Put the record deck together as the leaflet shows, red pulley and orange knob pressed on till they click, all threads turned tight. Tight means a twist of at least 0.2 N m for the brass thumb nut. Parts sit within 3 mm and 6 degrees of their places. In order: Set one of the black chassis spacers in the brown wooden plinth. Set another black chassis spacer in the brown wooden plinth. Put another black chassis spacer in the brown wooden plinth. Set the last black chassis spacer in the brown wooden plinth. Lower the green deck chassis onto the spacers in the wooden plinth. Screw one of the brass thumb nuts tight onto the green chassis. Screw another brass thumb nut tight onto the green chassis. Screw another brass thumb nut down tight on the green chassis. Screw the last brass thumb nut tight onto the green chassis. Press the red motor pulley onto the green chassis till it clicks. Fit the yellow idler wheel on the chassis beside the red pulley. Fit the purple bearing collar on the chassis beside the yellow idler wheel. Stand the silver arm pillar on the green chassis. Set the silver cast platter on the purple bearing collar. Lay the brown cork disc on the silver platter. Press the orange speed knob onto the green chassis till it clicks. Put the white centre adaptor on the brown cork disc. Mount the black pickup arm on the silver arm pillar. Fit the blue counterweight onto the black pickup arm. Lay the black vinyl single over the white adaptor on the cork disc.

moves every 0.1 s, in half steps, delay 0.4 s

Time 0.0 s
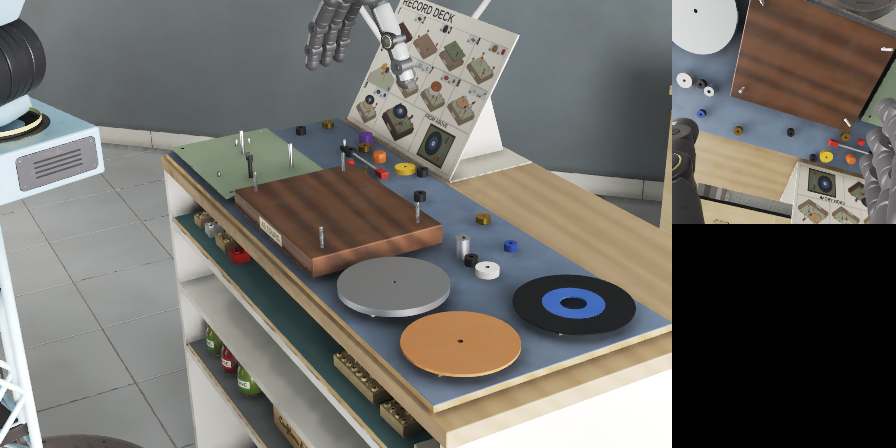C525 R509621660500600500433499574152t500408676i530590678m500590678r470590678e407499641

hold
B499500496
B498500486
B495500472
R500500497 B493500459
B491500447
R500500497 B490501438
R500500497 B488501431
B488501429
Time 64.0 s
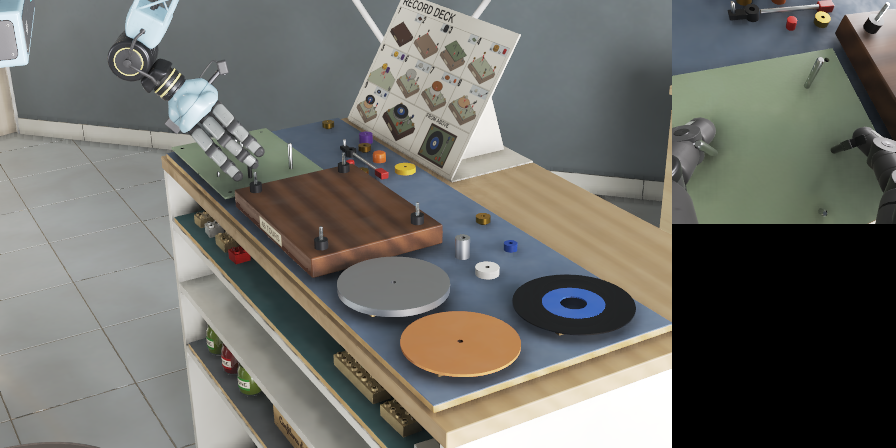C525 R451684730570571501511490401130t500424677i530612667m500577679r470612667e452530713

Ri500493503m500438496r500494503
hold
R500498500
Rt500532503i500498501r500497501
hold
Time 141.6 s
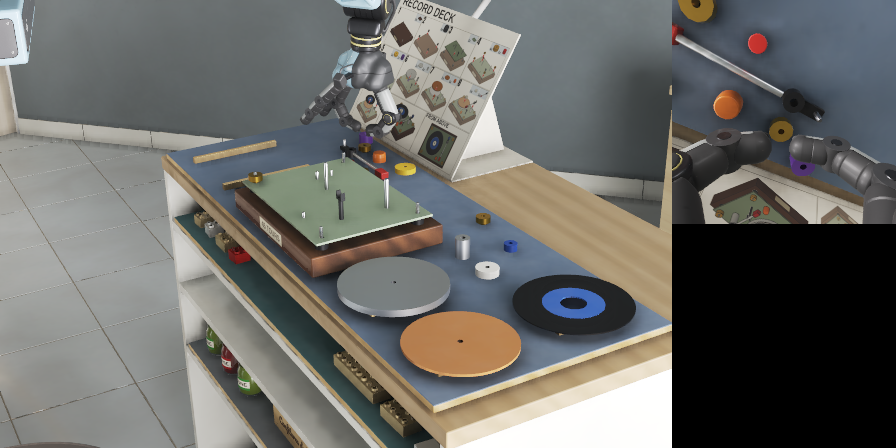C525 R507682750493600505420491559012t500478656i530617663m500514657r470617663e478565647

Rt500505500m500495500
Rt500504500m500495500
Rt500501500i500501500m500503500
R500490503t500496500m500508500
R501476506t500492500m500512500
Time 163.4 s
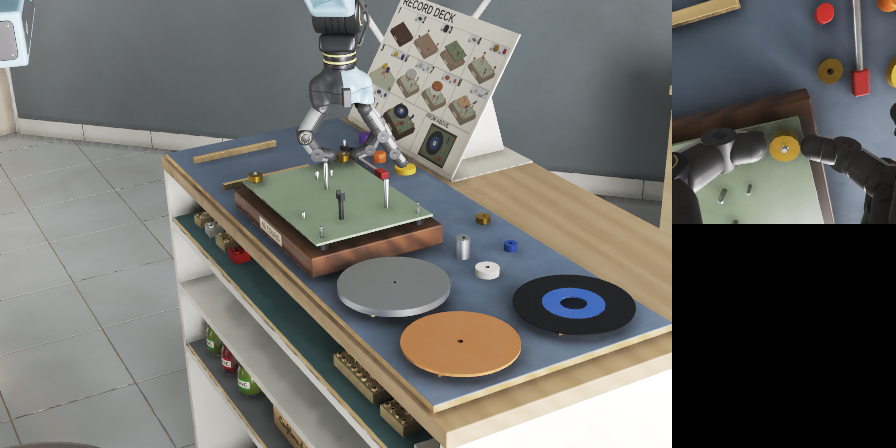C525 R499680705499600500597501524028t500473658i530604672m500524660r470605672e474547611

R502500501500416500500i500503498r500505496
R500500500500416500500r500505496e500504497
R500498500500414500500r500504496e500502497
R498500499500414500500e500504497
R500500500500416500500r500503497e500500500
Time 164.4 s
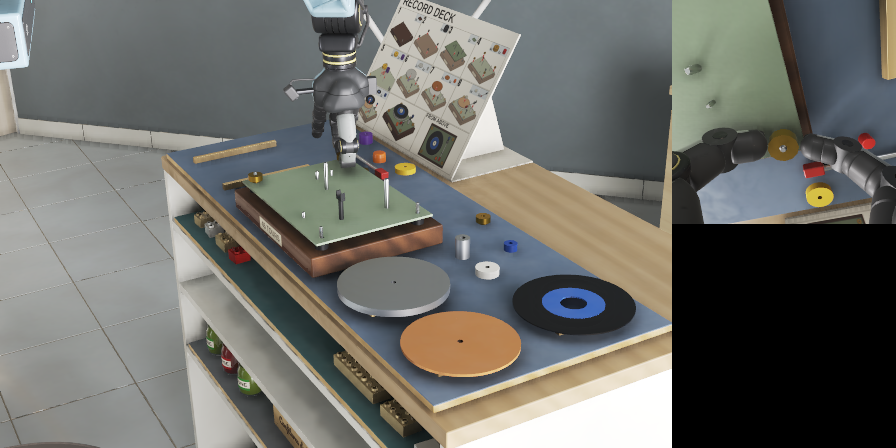C525 R499680705499600500478500597027t500474658i530623658m500524660r470621660e474548610

R500500500500460500500t500502499m500497499
R502498501500502500500t500509496i500499501m500485493r500498502
R500500500500546500500t500517490i500495504m500474484r500495504e501504498
R500500500500574500500t500520488i500492507m500470480r500491507
R500498500500584500500t500517490i500492506m500474484r500492506e500500497
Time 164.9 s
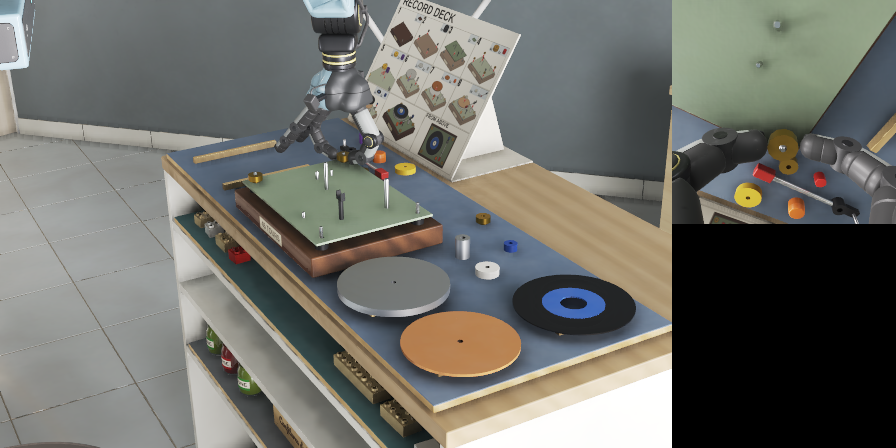C525 R498680705500600500417500556026t500474658i530623658m500524660r470624658e474548610

R500496500500586500500t500517492i500492506m500475487r500492506
R500496500500586500500t500514493i500492506m500479489r500492505e500502497
R500498500500584500500t500512494i500492505m500482491r500492505
R500498500500584500500t500510495i500494504m500485493r500492505e500502500
R500498500500586500500t500506497i500496502m500490496r500492505
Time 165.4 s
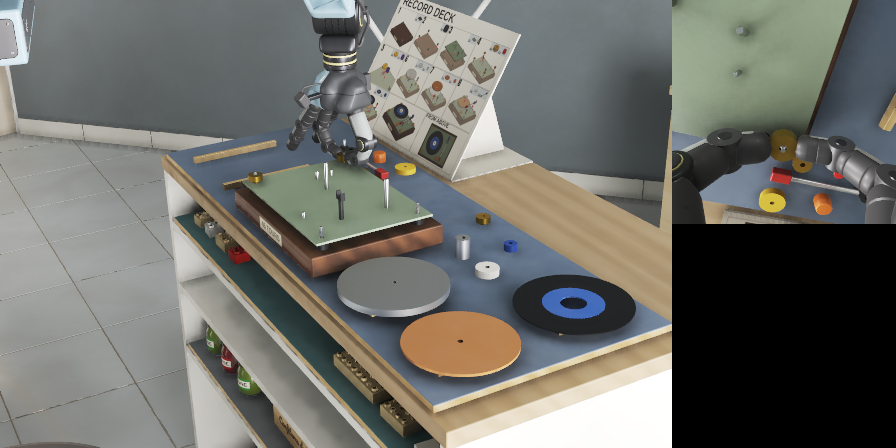C525 R499680705500600500439500579018t500478656i530617663m500519658r470617664e474548610

R498498499501586498500t500505498i500495503m500493497r500492505e498496499
R498500499500584500500t500504498i500496502m500495498r500494503e500500500
R499500502500584500500t500503498i500496502m500496498r500497501
R500500500500586500500m500495498e500496503
R499500502500586500500t500504498i500497501m500494497r500498501e500502500
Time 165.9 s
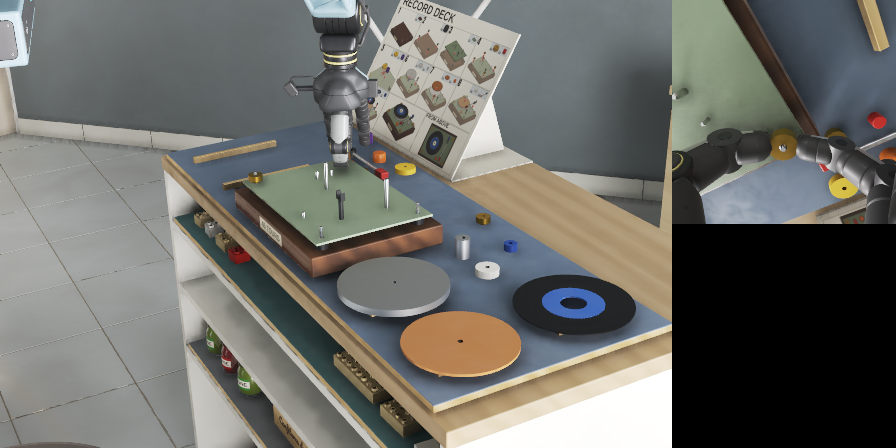C525 R499680705499600500519500598019t500478657i530606671m500519659r470604672e474548610

R500500500500584500500t500506498i500497501m500492497r500497501
R500500500500584500500t500507497i500497501m500490495e500498500
R498500499500586500500i500496501
R498500499500586500500t500506497i500497501m500491496e500502500
R500500500500584500500
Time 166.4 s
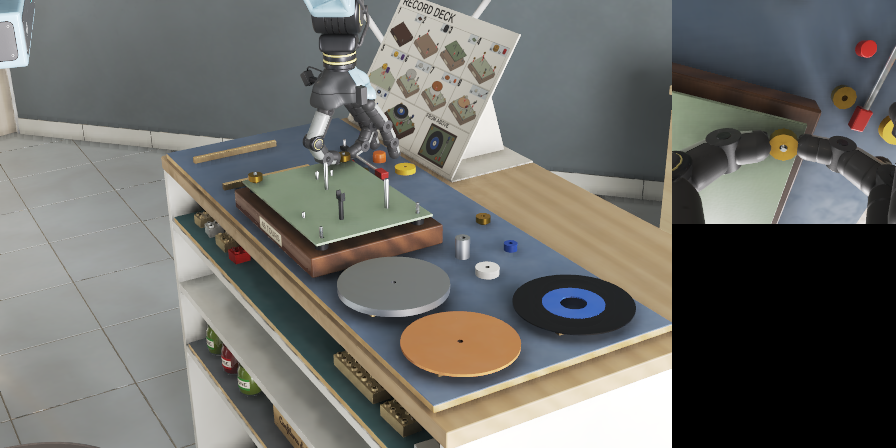C525 R499680705500600500583500556020t500477657i530600674m500520660r470598675e474548610

R500500500500568500500e500500500
R500498500500538500500
hold
hold
Rt500504498m500493497
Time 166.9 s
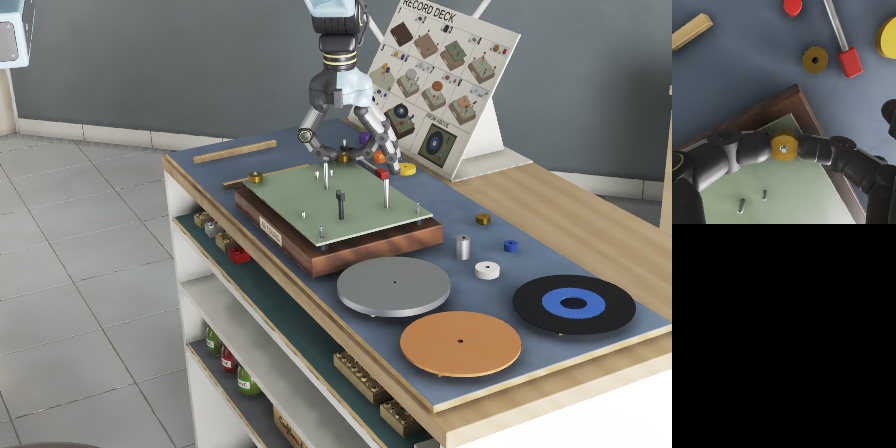C525 R499680705500600500598500483019t500478657i530595676m500520659r470595676e474547611

Rt500502499m500497499
Rt500499500m500499500
R499500502500494500500m500501500
R500500500500466500500t500499500e500502497
R500500500500434500500t500499500m500501500
R498500499500418500500t500498500m500502500e500502497
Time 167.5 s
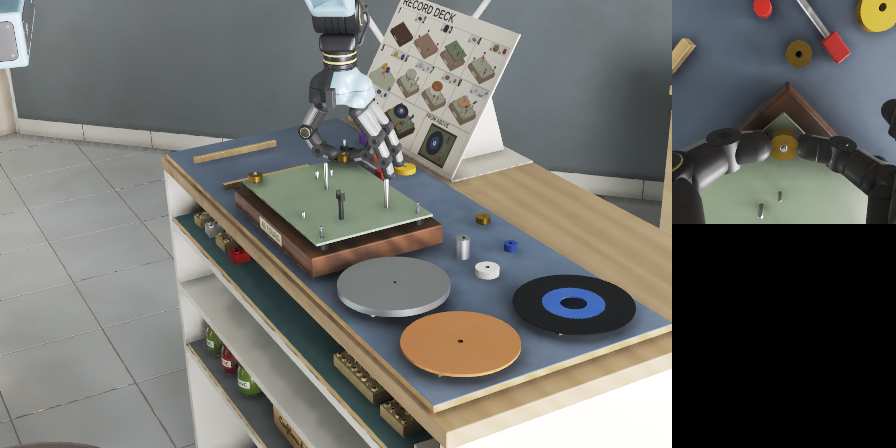C525 R499680705500600500594500467020t500477658i530595676m500520660r470595676e474547611

R500500500500414500500t500498499m500501499e499504494
R500500500500414500500m500501499e499504494
R500500500500414500500t500499500i500505497r500505497e500502497
R500500500500416500500i500517491m500501500r500516491e500502497
R500500500500416500500i500520488r500517491e500502500
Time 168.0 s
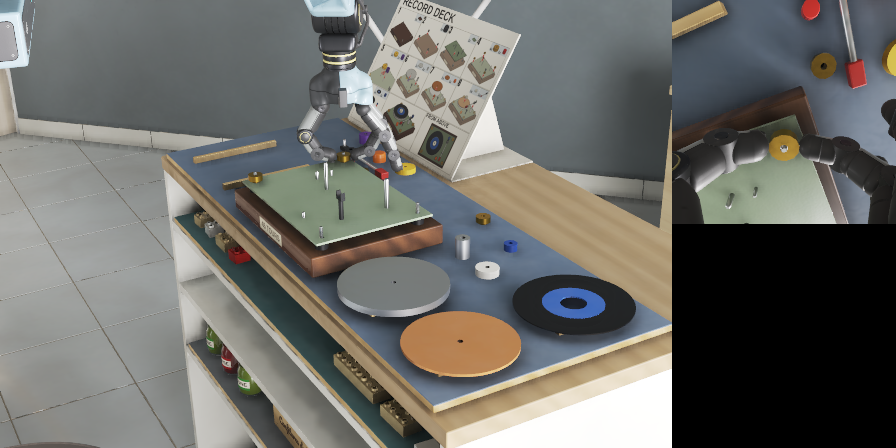C525 R499680705500600500599500513025t500475658i530595676m500523660r470595676e474547611

R500500500500416500500i500516490m500500501r500520487e500502500
R500498500500414500500i500512491r500515489e500502500
R500498500500414500500i500509494r500511492e500502500
R500500500498416499500i500507495e500502500
R500500500498416499500i500504497r500503498
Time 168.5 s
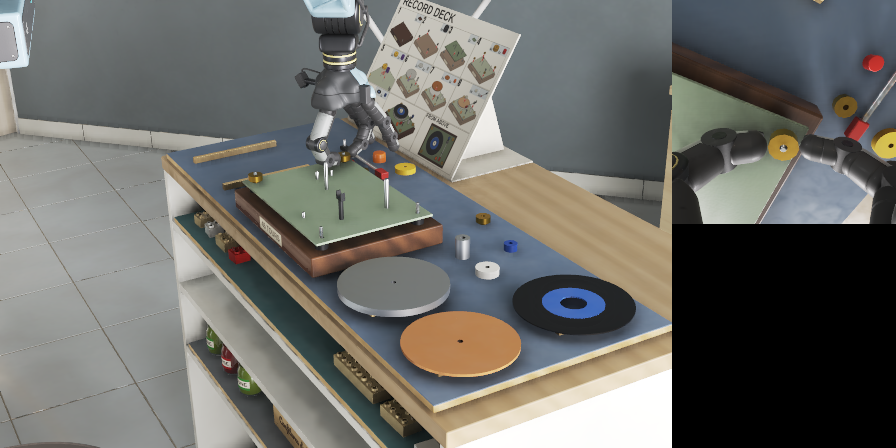C525 R499680705500600500562500579027t500473657i530612667m500524659r470611668e474548610

R500500500500414500500e500500500
R500500500500414500500e501506498
R500500500500416500500
R500500500500416500500e500500500
R500500500500416500500e500506500
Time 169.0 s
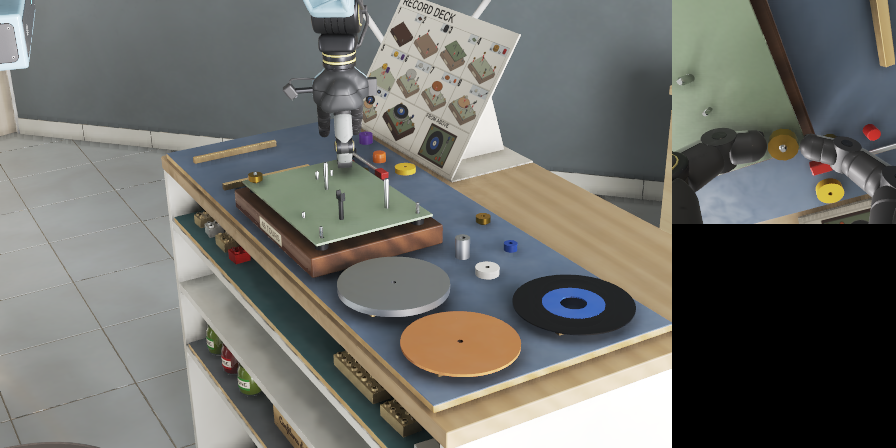C525 R499680705500600500496500600027t500473657i530624658m500524660r470625657e474548610

R500500500500424500500t500502500m500498500
R500498500500454500500m500499500
R500500500498490499500t500507498i500499501m500489495r500499500e500502500
R500500500498536499500t500501500i500500499m500498500r500501499
R500500500500570500500m500498500e500502500
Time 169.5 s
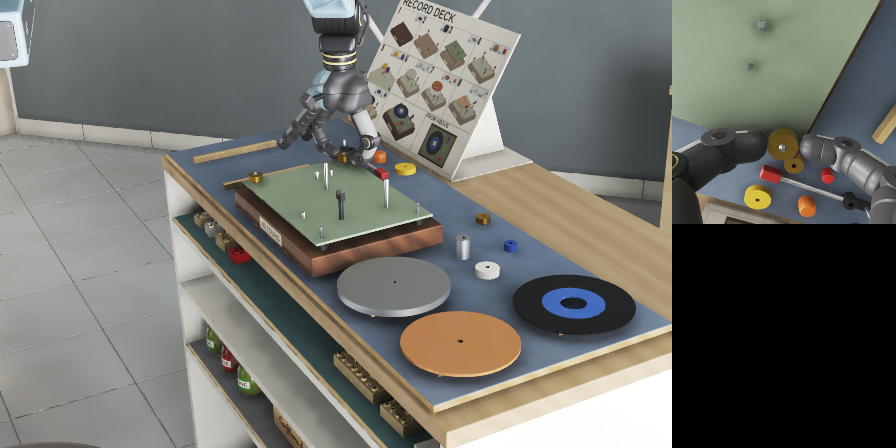C525 R499680705500600500423500563027t500473657i530624657m500524660r470623658e474549610

R500498500500584500500t500509496i500499501m500485493r500501499
R498500499500586500500t500517491i500497502m500473483r500497502e500502497
R500500500500586500500t500518490i500494505m500472482r500493505
R498500499502586501500t500516492i500492506m500475486r500493505e500502497
R498498499500584500500t500513494i500492506m500480489r500496503e500500497
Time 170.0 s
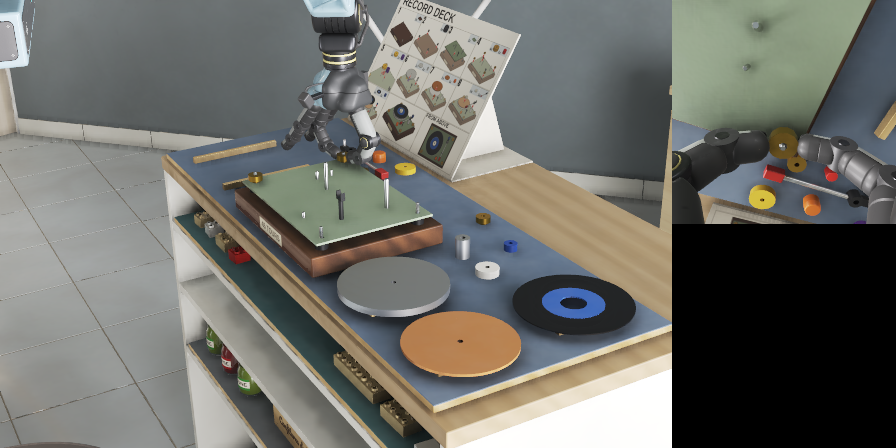C525 R499680705500600500436500577022t500476657i530620661m500521660r470621660e474548610

R498498499500584500500t500510496i500492505m500484493r500499501
R500498500500584500500t500508497i500493505m500486494e500500500
R498498499500586500500t500506497i500493504m500489495
R498500499500586500500t500504498m500492497r500499500e500500500
R497500500500584500500t500503499i500498501m500494498
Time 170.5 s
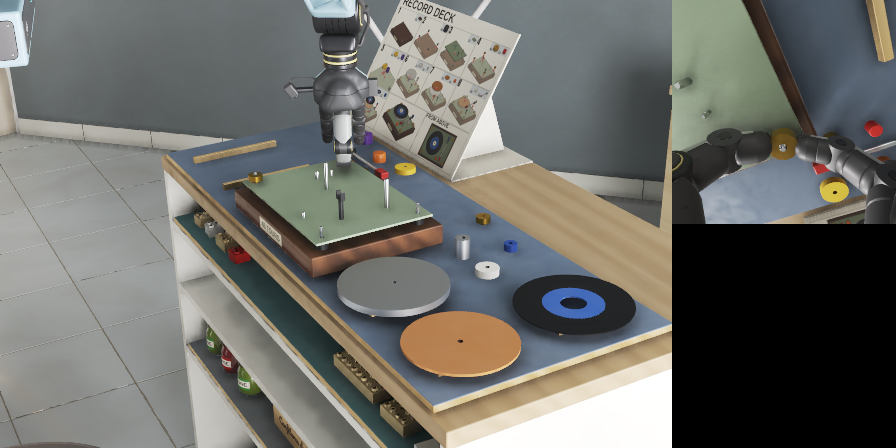C525 R499680705500600500509501600018t500478657i530612668m500519659r470607671e474548610

R497500500501584498500t500502499i500497501m500495498e500502500
R499500502501586498500i500498501m500495498r500497501
R499500502500586500500i500499500e500500500
R499500502500584500500t500502499i500500499m500496498r500498501
R499502502500584500500t500501500i500500499m500498500r500501499e500500500
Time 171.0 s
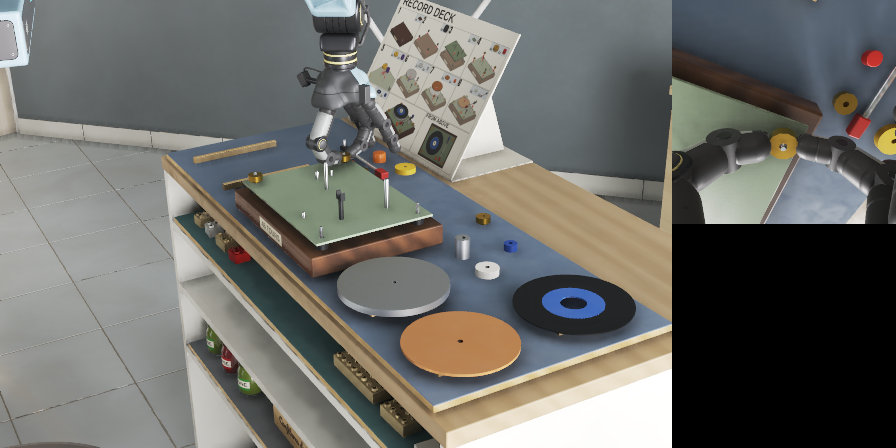C525 R499680705499600500571501571020t500477657i530603672m500520660r470607671e474548611

R499500502500586500500t500499500i500501500m500501500r500503499
R499500502500576500500i500501500e500500500
R499500502500544500500t500499500i500500501
R498502499500504500500t500499500m500501500
R500500497500460500500t500497500m500502500e500502497
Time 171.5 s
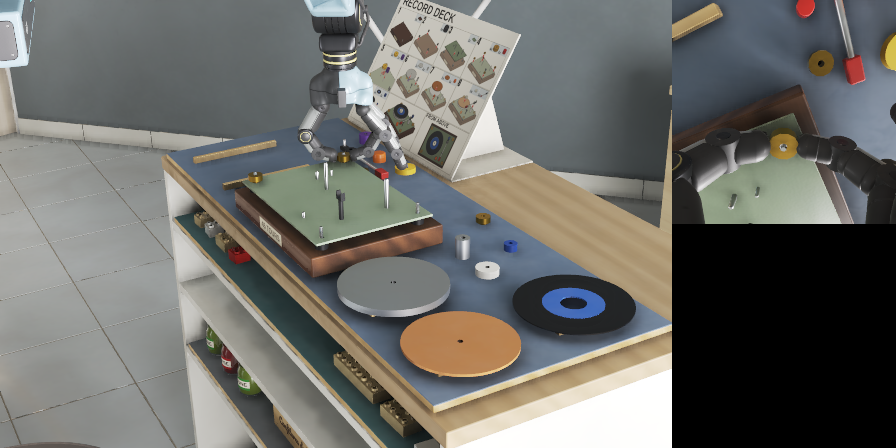C525 R499680705500600500600500493021t500476658i530601673m500521661r470604671e474547611

R500500500500428500500
R500500500500414500500t500498500e500502497
R500500500500414500500t500499500i500510494r500508494
R500500500500416500500t500501500i500513491m500500499r500510492e500504497
R500498500500416500500i500512491r500512491
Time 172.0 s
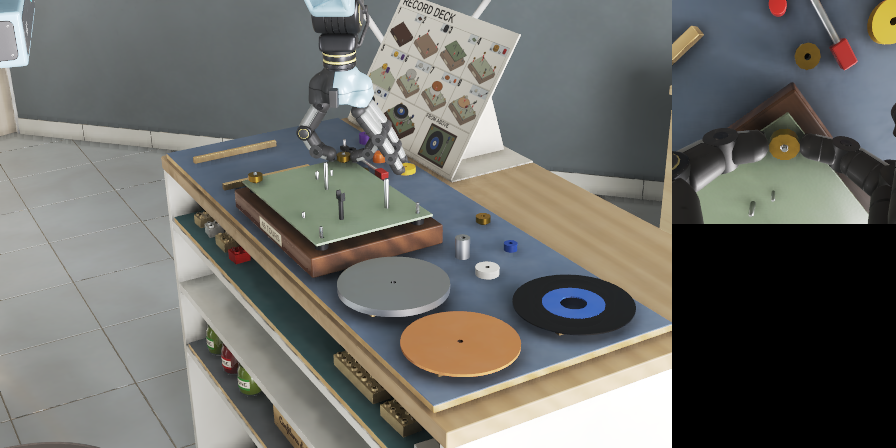C525 R499680705500600500599500485026t500474658i530602673m500523661r470607671e474547611

R500500500500414500500i500511491r500511492e500504497
R500500500500414500500i500511492r500508494e500504497
R500500500500416500500i500508494e500504497
R500498500500416500500e500500500
R500500500500416500500i500501499r500501499e500502500
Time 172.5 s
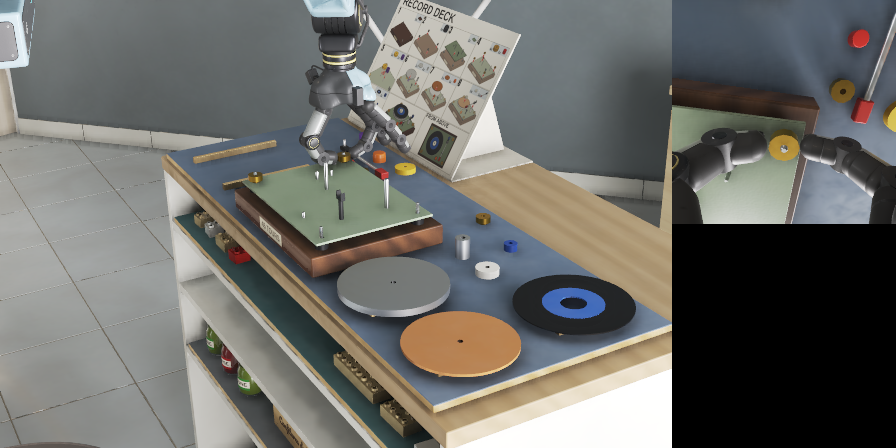C525 R499680705500600500581500559027t500474658i530614665m500524660r470618662e474547611

R500500500500414500500e500502500
R500500500500414500500e500502500
R500498500498416499500e502506501
R500500500498416499500
R500500500500416500500e500502500
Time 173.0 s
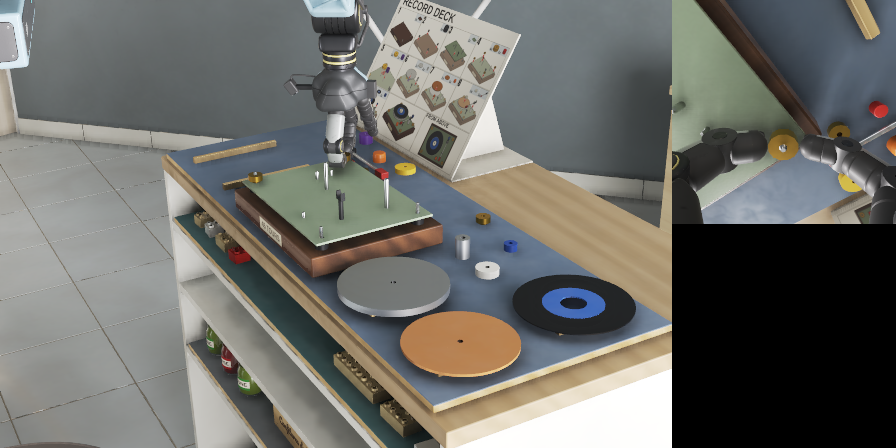C525 R499680705500600500517500599027t500474658i530624658m500524660r470624658e474548610

R500500500500416500500
R500498500500416500500e500504497
R500498500500428500500t500503500m500497500
R500502500500460500500t500501499m500498499
R500500500500500500500t500509496i500496503m500486493r500497502
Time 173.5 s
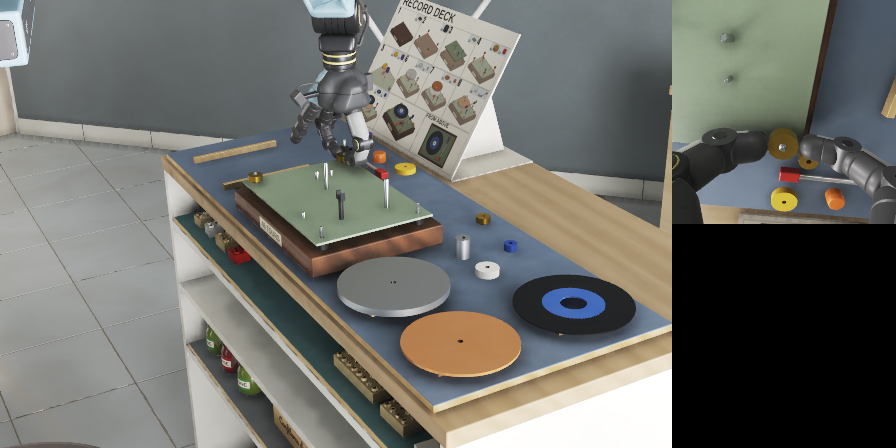C525 R499680705500600500443500582027t500474658i530624657m500524660r470625657e474548610

R500500500500544500500t500517491i500493506m500474484r500494505e500502500
R500500500500574500500t500523487i500492506m500466477r500493506
R500498500500584500500t500520488i500492506m500470480r500492506e500500500
R500498500500586500500t500519490i500492506m500471482r500492506
R500498500500586500500t500516492i500492505m500475486r500492506e500500500
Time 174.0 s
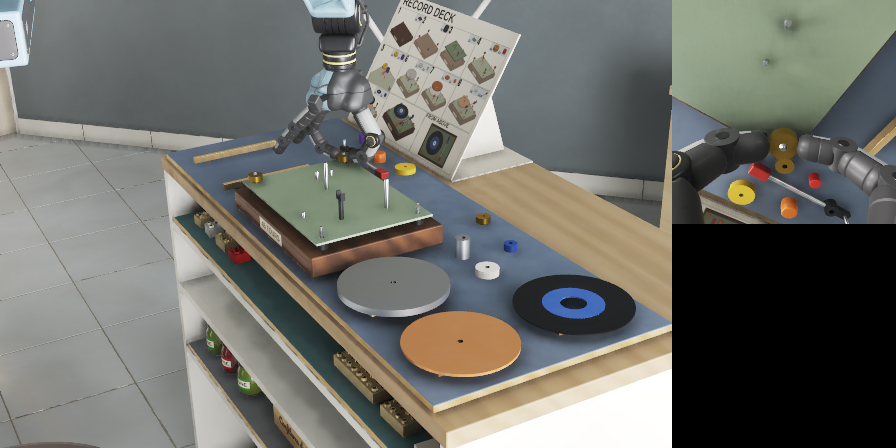C525 R499680705500600500418500558020t500477657i530622659m500520658r470622659e474548610

R500498500500584500500t500514494i500492505m500478489r500492505e500502500
R499498502500584500500t500512495i500492505m500481491r500492505
R499498502500586500500t500509496i500492505m500485493r500492505e500498500
R499500502500586500500t500507496i500492505m500488494r500492505
R500500500500584500500t500506497i500493504m500491496e500502497
